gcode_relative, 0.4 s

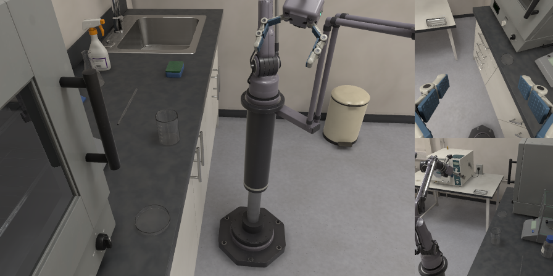R 315 323 370, 73 23 -64, 40 -91 13, 106. Camera 860 761 695, -48 -62 -62, -78 63 -3

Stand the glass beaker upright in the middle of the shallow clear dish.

G91 G1 X12.7 Y-61.9 Z-33.3 A1.0 B4.1 C-7.9 S106.0
